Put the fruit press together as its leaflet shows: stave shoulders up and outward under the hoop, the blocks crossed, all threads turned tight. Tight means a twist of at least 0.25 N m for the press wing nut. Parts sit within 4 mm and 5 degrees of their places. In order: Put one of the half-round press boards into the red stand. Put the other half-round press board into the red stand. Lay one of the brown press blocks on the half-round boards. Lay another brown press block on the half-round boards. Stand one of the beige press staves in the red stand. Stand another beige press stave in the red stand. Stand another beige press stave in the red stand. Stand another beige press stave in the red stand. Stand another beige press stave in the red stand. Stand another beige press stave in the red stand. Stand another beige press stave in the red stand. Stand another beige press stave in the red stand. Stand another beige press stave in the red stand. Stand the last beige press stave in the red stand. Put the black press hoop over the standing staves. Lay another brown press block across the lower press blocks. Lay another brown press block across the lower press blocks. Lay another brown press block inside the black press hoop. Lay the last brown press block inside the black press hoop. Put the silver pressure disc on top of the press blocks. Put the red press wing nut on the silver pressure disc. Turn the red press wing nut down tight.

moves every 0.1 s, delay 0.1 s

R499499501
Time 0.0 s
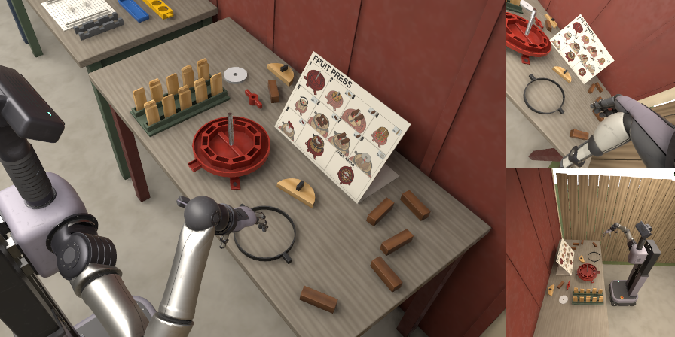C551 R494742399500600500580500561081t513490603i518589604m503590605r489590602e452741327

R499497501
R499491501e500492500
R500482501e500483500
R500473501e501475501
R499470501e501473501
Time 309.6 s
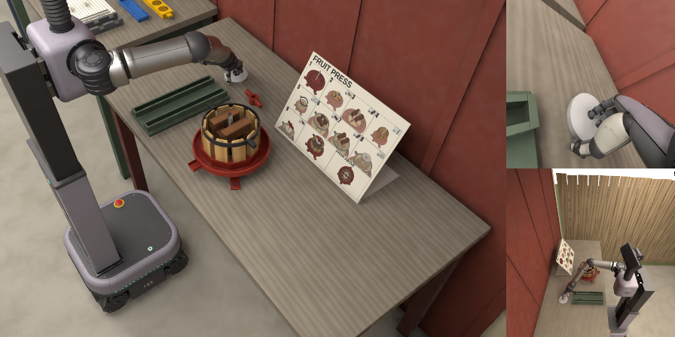C551 R480812621501600500539500592030t513510604i512568605m505536562r492534555e457720544

R499482500e503491494
R499478500500501501500
R498480500
R498487500
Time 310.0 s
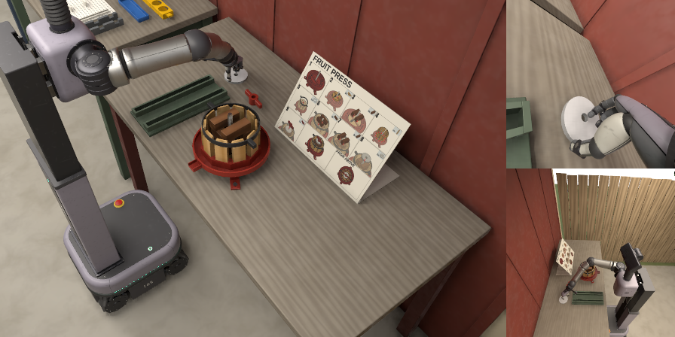C551 R481807621500600500539500592030t513510604i512568605m505536562r492534555e458718543

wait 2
R499499500
hold
R499500500t500501500i500499500
R499508500501499499500
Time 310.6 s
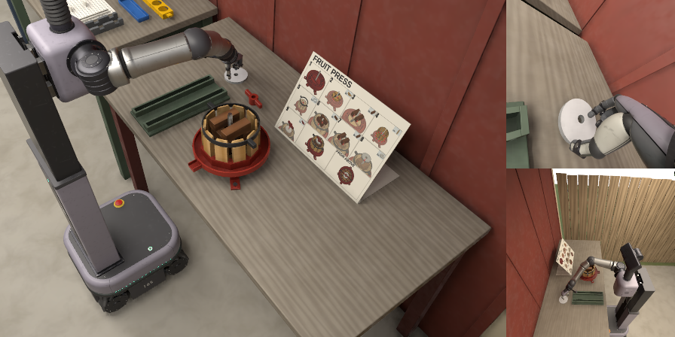C551 R480805621499600500539501592030t513510604i512568605m505536562r492534555e458716542

R499516499
R499520499t500501500
R500518500
R499512500
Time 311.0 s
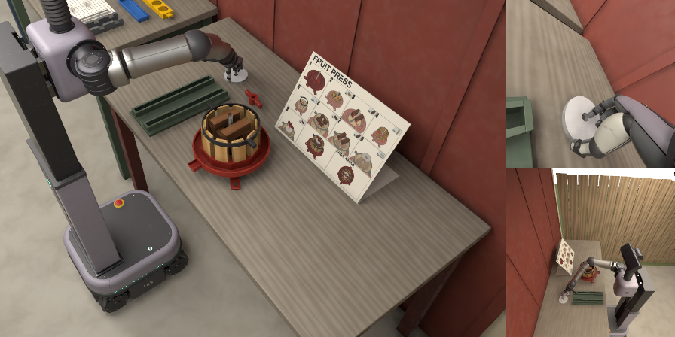C551 R480809621500600500539500592029t513510604i512567605m505536562r492534555e458718543

hold
hold
R499499500
hold
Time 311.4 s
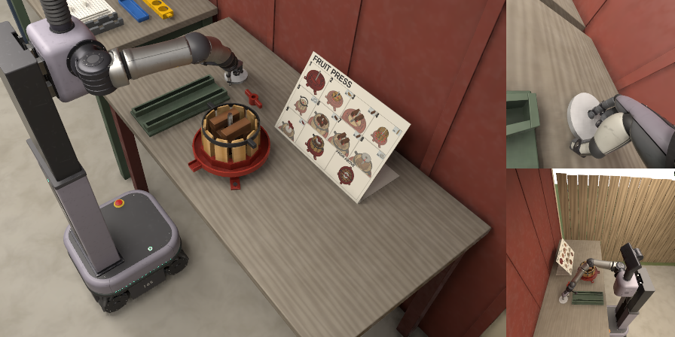C551 R480812621500600500539499592028t513511604i512567605m505536562r492534555e458721544

Rt500505500i501495500
hold
Rt500505500i500495500
Rt500504500i500495500
Rt500504500i499500500
Rt500499500i500499500
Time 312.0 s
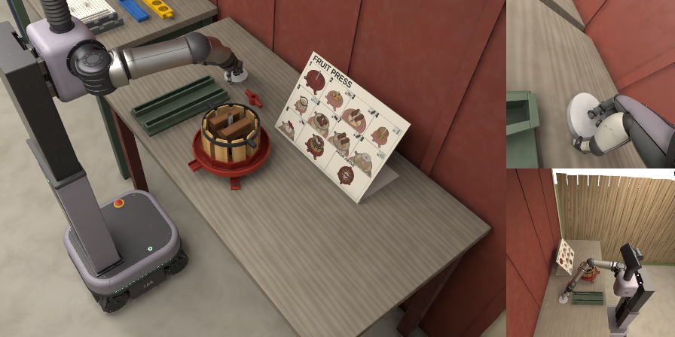C551 R480812621500600500539499592021t513516605i513563606m505536562r492534555e458721544

Rt501511498i502487497m500500499r500500499
Rt502524493i504474492m500500497r500500497
Rt503533488i505467487
Rm500500497
Rt503532488i504468487m500500497r500500498
Rr500500498
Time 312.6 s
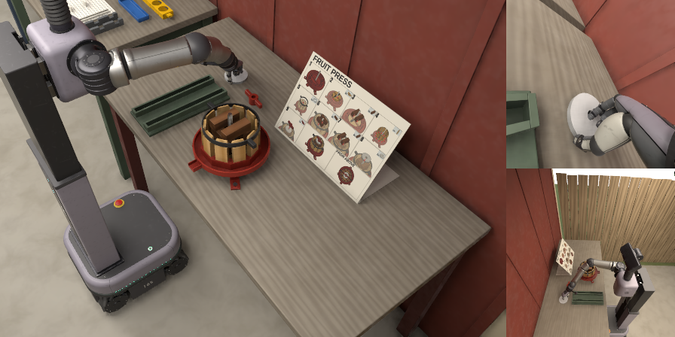C551 R480812621500600500539499592018t512518604i512560605m505536559r492534552e458721544

Rt504532487m500500497r500500498
hold
Rm500500497r500500498
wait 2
R500486499500501500500m500501499r500501498
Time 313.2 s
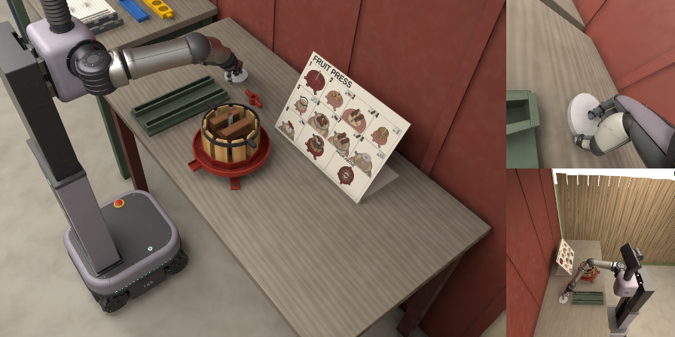C551 R481812621500600500539499592017t513519604i512561605m505536554r492534549e458721544

R501473496500502500500
R505460486500504500500
R510456473500506499500
R516459459500507499500t503531488i505467486r500501500e509470456
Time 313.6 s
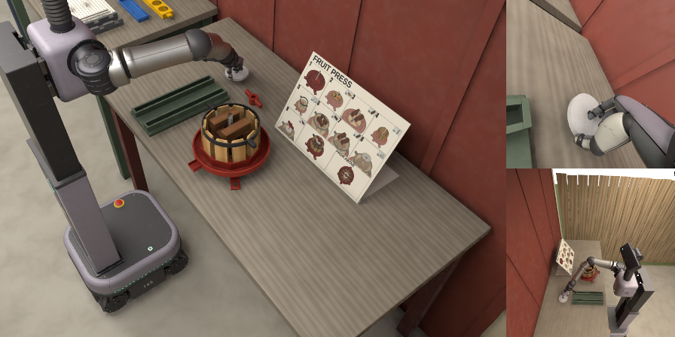C551 R482804618500600500541500591017t513519604i513561605m505537553r492535547e459712538

R520468449500508500500
R522478443500508500500
R523486442500508500500
R521494446500507500500
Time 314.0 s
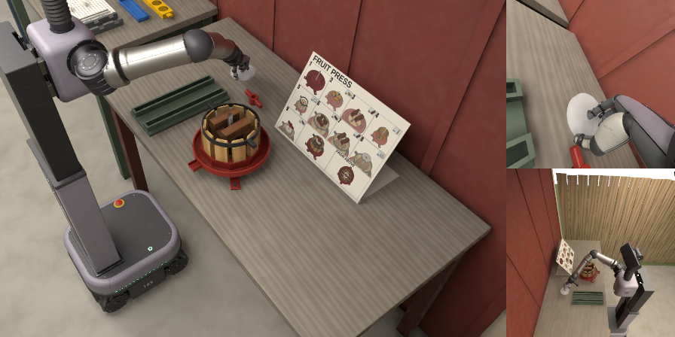C551 R489794601501600500550500587017t512519604i514561605m505537553r492536547e461705520

R519502453500507500500
R513509466
R507512480500503500500t505531488
R502509492
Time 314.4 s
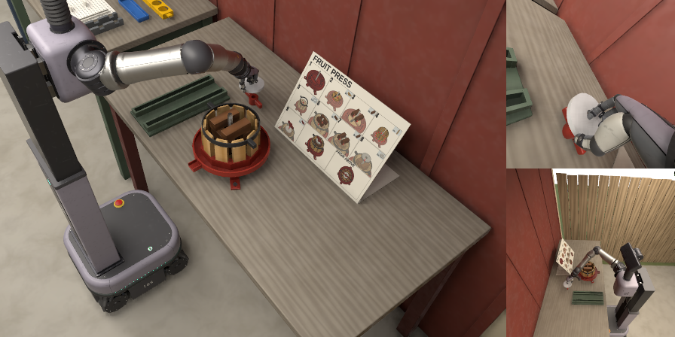C551 R496795586500600500556500583017t512519604i514561605m505537553r492536547e462705511

hold
hold
R498498500501500499500
hold
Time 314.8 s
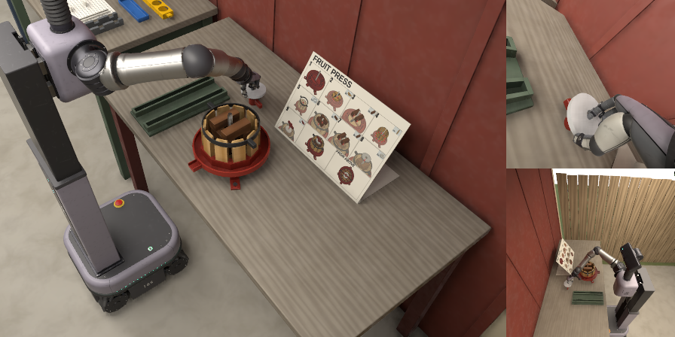C551 R496798584500600500557500582017t514519604i514561605m505537553r492536547e462707510

hold
hold
R498501500501500499500
R498505500502500497500
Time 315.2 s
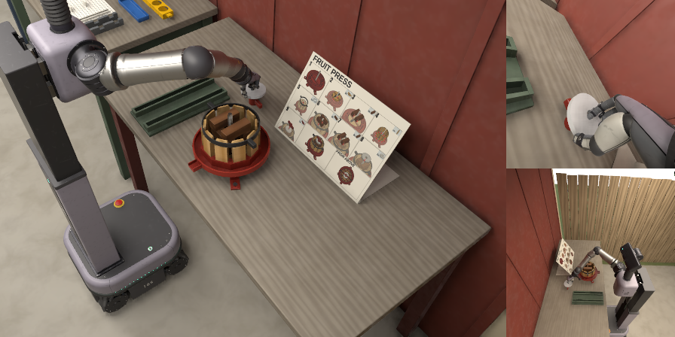C551 R496798584500600500557499582017t514519604i514561605m505537553r492536547e462708510

R498507500503500497500
R499507500503500497500
R499508500
R499509500
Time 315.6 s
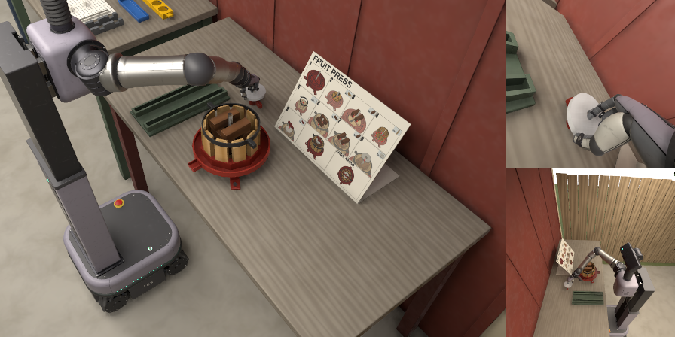C551 R496801584503600503557496582017t514519604i514561605m505537553r492536547e462712508

R499508500501500499500
R498505500
R498503500
R499501500
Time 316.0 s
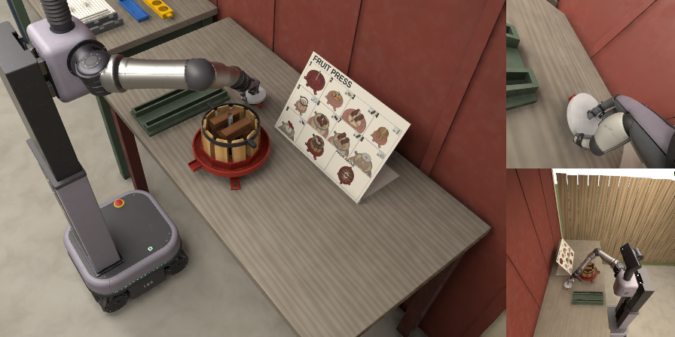C551 R496805584504600504557495582017t514519604i514561605m505537553r492536547e463716507

R499500500
hold
hold
hold
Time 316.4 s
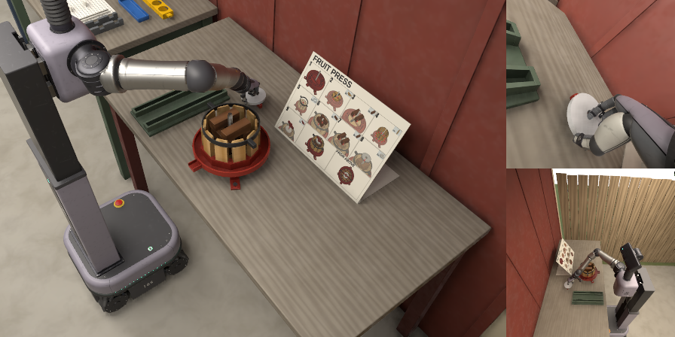C551 R496805584504600504557495582017t514519604i514561605m505537553r492536547e463717507

hold
R499499500
hold
R499500500
hold
R499498500
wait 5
R499499500t503525492i503472490
Rt501510498i501489498
Rt500499500i500501500
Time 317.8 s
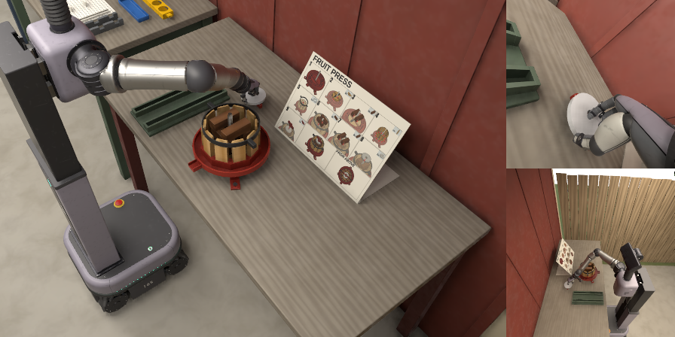C551 R496805584504600504557495582018t514519604i514561605m505537553r492536547e463717507

Rt500498500i500502500
Rt500497500i500503500
Rt500497500i500503500
Rt500493500i500506500m500499504r500499503
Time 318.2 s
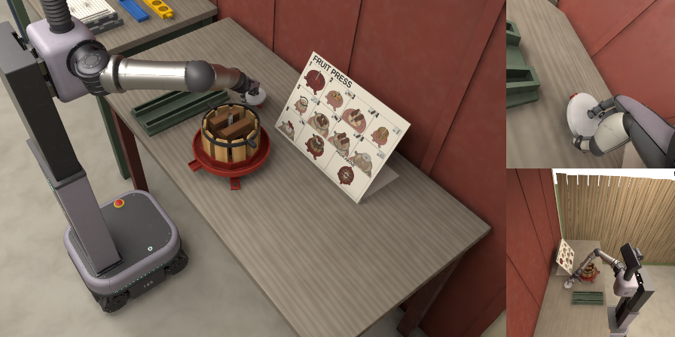C551 R496805584504600504557494582023t514516604i514565606m505537553r492536547e463717507

Rt499495500i499503500m500499506r500499504
Ri499501500m500499506r500499505
Rm500500505r500499505
Rr500499504
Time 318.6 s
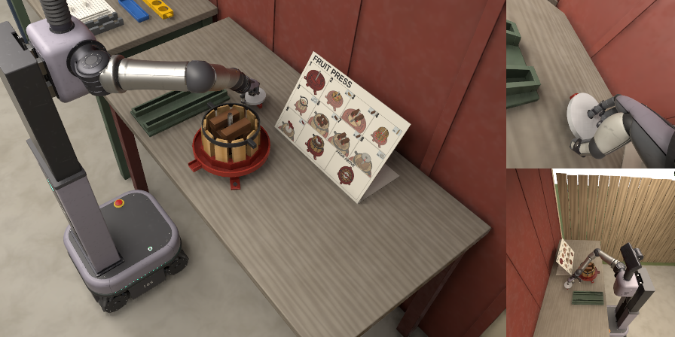C551 R496805584504600504557494582029t513511604i513568606m505536560r492534553e463717507

Rm500501502
hold
Rm500500501
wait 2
R498490501500502500500
R498482501500505500500
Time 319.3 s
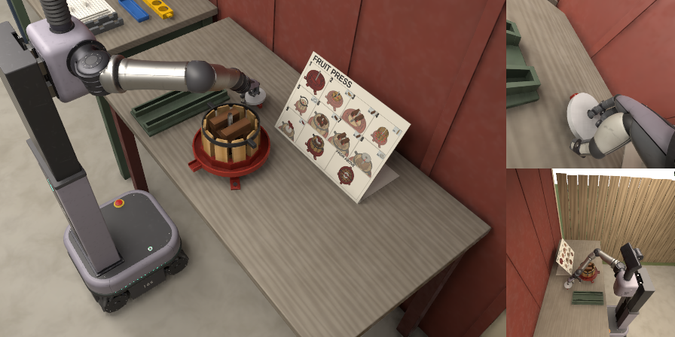C551 R496805584504600504557494582029t513511604i513568606m505536562r492534555e463717507

R499477502500510500500
R499478505501515500500
R500481509502518499500
R501486513502519499500
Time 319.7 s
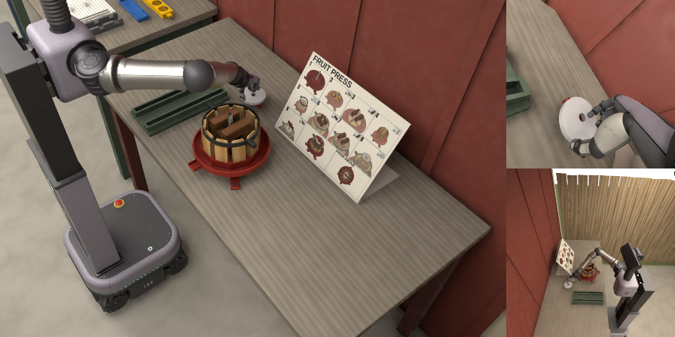C551 R496798585504600504567494574029t513511604i513568606m505536562r492534555e462715505

R501496513502518499500
R500506511501517499500
R500512507501512499500
R499513503500507499500
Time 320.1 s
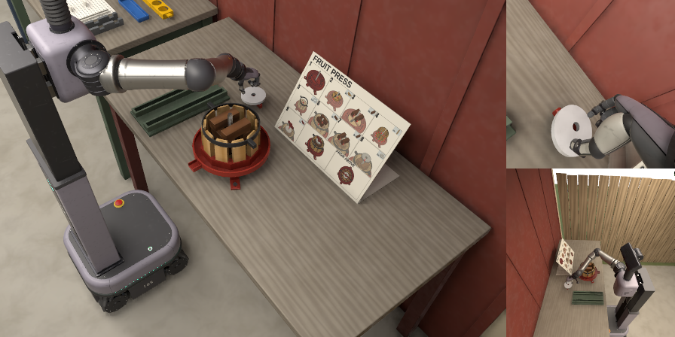C551 R497798589506600505581492558029t513511604i513568606m505536562r492534555e463717510

R499509501
R499504500
R498501500500501500500
hold
